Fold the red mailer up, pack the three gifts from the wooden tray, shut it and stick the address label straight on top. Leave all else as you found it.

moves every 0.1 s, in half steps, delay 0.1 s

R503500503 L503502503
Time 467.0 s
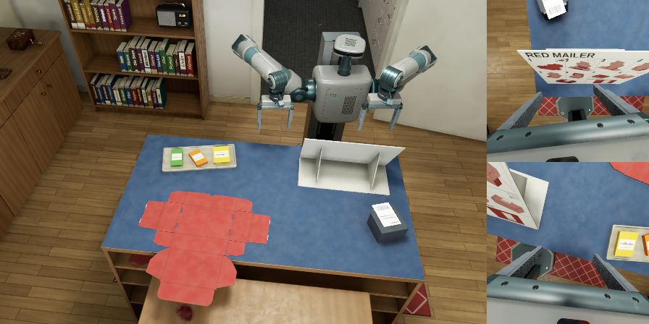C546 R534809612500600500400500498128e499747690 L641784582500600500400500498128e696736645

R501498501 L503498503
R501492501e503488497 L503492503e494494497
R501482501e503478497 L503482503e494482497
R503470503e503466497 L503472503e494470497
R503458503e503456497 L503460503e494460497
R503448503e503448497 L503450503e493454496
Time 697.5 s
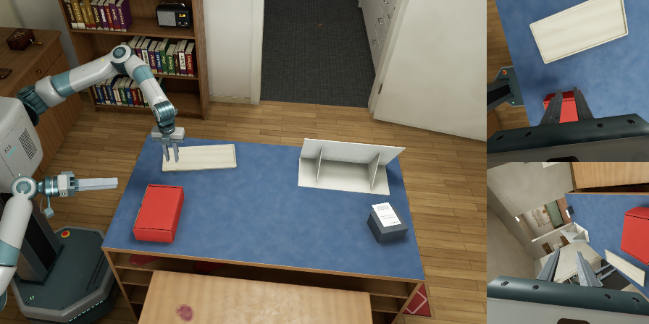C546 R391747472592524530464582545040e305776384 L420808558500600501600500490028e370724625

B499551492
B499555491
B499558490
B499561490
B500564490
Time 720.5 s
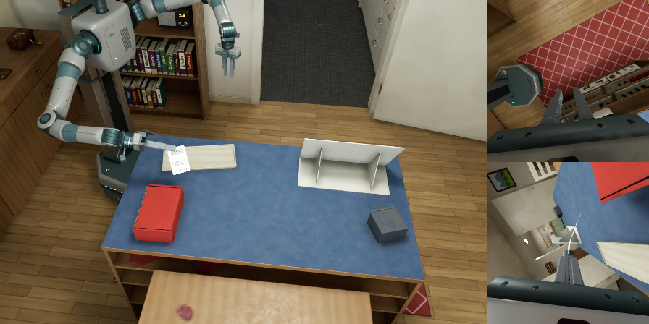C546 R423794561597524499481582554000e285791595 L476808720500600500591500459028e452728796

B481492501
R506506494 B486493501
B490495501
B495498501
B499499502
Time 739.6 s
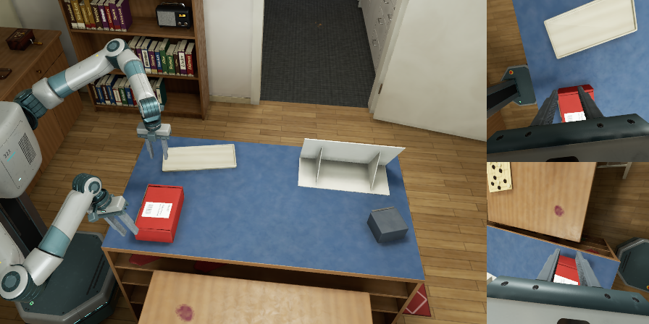C546 R394802458534594497406534509040e332771393 L407802555499600500600501490050e364719628

hold
hold
hold
hold
hold
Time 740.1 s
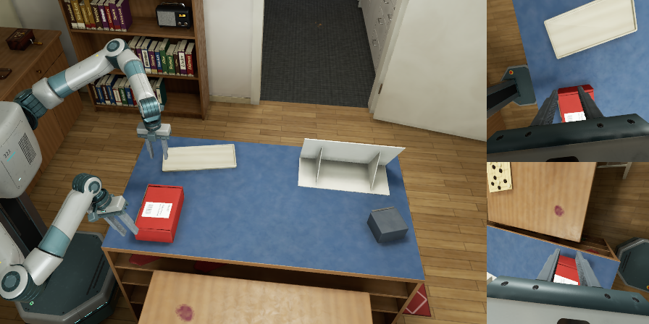C546 R395802458534594497406534509040e332771393 L407802555499600500600501490050e364719628

done
